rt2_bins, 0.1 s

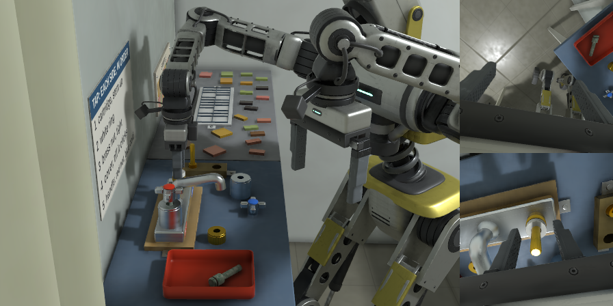R 424 -248 86, 0 0 -100, -58 -82 0, 47. L 478 292 317, 0 0 -100, 0 -100 0, 110. Base. Camera 1023 858 728, -50 -75 -43, -83 56 0

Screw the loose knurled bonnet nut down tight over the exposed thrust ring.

0 128 128 139 128 128 128 145 128 128 128 128 128 128 0 128 128 128
